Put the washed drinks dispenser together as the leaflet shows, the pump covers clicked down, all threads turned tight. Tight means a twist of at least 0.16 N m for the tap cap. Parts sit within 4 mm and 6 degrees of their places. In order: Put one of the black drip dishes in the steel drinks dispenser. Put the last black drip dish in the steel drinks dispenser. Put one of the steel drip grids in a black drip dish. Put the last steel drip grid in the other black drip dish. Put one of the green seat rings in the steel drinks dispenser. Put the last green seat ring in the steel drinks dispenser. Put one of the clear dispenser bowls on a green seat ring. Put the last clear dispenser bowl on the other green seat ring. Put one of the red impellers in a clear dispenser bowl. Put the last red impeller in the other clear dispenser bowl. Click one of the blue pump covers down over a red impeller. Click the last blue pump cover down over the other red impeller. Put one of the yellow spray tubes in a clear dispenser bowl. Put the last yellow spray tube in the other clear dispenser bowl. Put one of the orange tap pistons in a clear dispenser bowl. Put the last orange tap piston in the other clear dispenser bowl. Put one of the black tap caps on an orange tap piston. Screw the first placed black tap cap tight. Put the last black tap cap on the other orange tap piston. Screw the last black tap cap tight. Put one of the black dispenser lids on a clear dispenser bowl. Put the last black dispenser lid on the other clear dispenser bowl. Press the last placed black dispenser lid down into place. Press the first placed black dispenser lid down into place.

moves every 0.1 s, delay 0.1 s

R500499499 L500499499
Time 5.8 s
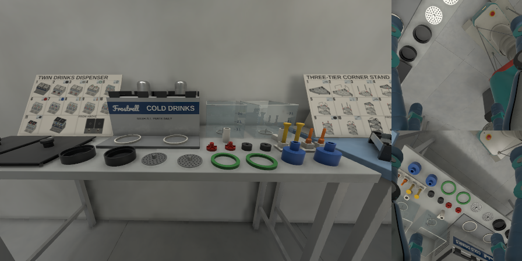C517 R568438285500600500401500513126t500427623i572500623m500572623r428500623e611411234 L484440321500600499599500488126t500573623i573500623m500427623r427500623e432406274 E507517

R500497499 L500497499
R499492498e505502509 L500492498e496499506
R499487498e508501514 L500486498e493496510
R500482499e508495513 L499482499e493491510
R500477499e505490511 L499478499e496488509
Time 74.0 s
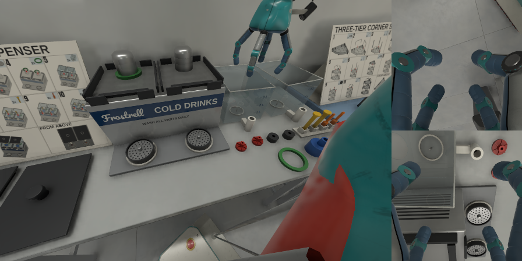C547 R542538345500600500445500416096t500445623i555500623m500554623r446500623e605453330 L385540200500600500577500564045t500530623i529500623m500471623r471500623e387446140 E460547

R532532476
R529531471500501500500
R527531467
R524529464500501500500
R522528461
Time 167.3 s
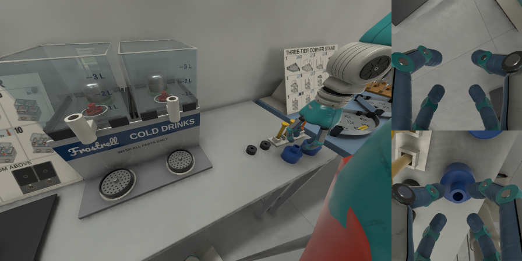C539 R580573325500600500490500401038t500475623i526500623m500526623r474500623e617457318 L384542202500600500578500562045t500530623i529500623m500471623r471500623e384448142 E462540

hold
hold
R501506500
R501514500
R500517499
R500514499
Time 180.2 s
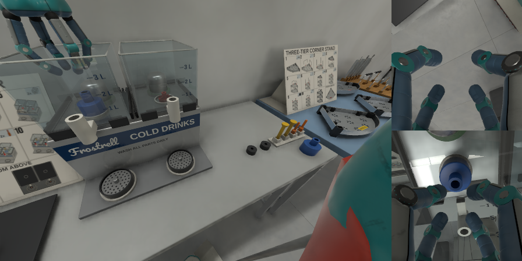C539 R435517323500600500585500448033t500477623i523500623m500523623r477500623e508463327 L384543202500600500578500562045t500530623i529500623m500471623r471500623e384448142 E462540

R540470508499512500500t500498500r498500500
R548478511499514500500
R552484512500515499500
R553490511500515499500e551492519
R553493510499514500500e552491515
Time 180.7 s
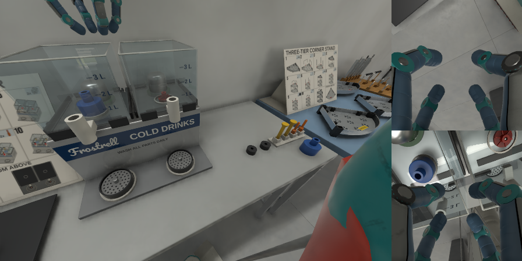C539 R456502328500600500572501430038t500474623i526500623m500525623r474500623e528454337 L384543202500600500578500562045t500530623i529500623m500471623r471500623e384448142 E462540

R554497509499514500500e553496512
R554500508499515499500e552499508
R554502508500515499500e553499504
R554505508500514499500e554499500
R554508507499514500500
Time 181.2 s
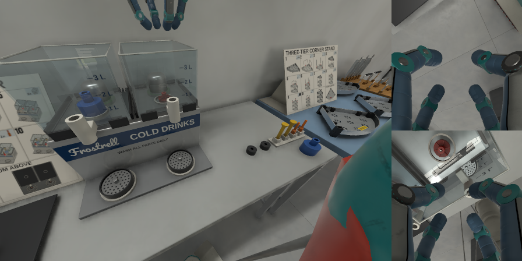C539 R485502333500600500550500413038t500474623i526500623m500525623r474500623e557452343 L384543202500600500578500562045t500530623i529500623m500471623r471500623e384448142 E462540

R553510506499515500500
R553511505500515499500
R552512505500514499500
R552515504500514500500
R552517503500514500500
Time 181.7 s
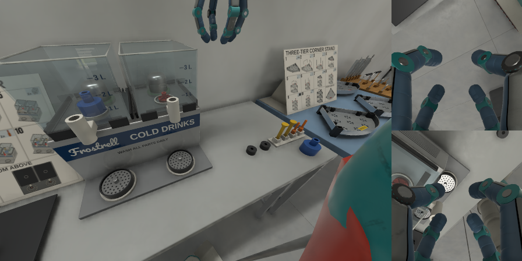C539 R516509338500600500523500403038t500474623i526500623m500525623r474500623e592452335 L384543202500600500578500562045t500530623i529500623m500471623r471500623e384449142 E462540

R551519503499514500500
R550520502499515500500
R549522501500515500500
R549524500500515499500
R547526498500514500500
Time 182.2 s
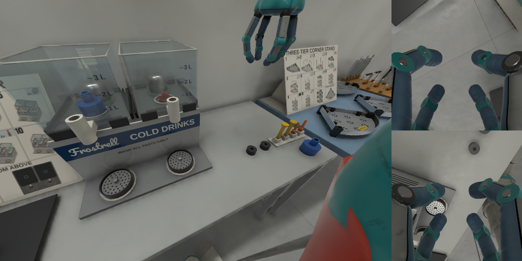C539 R541519339500600500498500400038t500474623i526500623m500525623r474500623e610449322 L384543202500600500578500562045t500530623i529500623m500471623r471500623e384449142 E462540

R546527497500514500500
R545528497500514500500
R545530497500515500500
R544532496500515500500
R543532495500515499500e507498488
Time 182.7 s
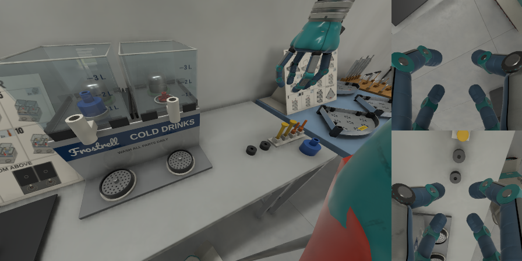C539 R565535338499600500471499404038t500474623i526500623m500525623r474500623e620444308 L384543202500600500578500562045t500530623i529500623m500471623r471500623e384449142 E462540

R542533494500514499500
R541534495501514500500
R541536494500514500500
R538536495500512500500
R535537496500507500500
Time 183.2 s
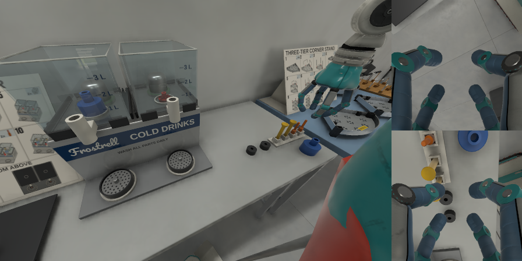C539 R588554335500600500447500415038t500474623i526500623m500525623r474500623e622444305 L384543202500600500578500562045t500530623i529500623m500471623r471500623e384449142 E462540

R530537496
R519531497
R508523498
R502512499
hold
